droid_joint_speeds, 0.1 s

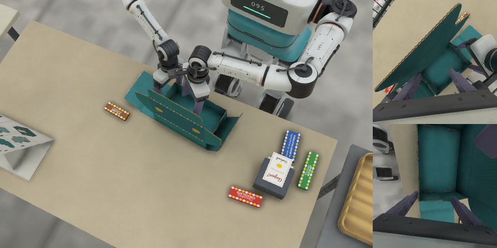R joints 90 52 -107 118 71 -71 -11, 436 -212 855, 20 0 -98, 97 -14 20, 111. L joints 102 3 -95 84 90 -81 44, 484 -70 997, 23 -7 -97, -60 -80 -9, 90. Torso joints 369. Base. Camera 912 286 2275, -26 -24 -94, -52 85 -7

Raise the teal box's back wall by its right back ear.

[0.00, 0.01, 0.00, 0.00, 0.01, 0.00, -0.01, 0.15, -0.05, -0.20, -0.05, -0.76, -0.22, 0.00, 0.91, 0.30, -0.002, 0.000, 0.000, 0.00]
